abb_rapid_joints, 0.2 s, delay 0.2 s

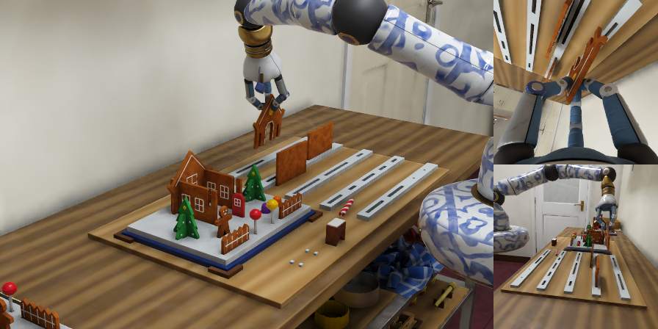R joints -11 62 -67 69 34 68 -21, 572 -301 965, -10 -40 -91, 92 -37 7, 2, tips 0 -13 145, 6 4 144, -6 4 144. Torso joints 513. Camera 314 1274 1397, 18 -92 -34, -98 -20 1
MoveAbsJ [-11.1,61.6,-67.1,69.1,33.7,67.9,-20.8], vmax, fine, tool0;
g_MoveTo 2.2;
Set_thumb [0.0,-13.2,145.3];
Set_index [5.6,3.8,144.2];
Set_middle [-6.1,4.0,143.8];
Set_torso [513.3];

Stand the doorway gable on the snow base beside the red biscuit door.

MoveAbsJ [-22.5,60.4,-70.0,70.0,31.8,74.8,-12.5], vmax, fine, tool0;
g_MoveTo 4.5;
Set_thumb [0.0,3.8,135.3];
Set_index [-11.4,-8.3,131.2];
Set_middle [9.9,-7.1,131.8];
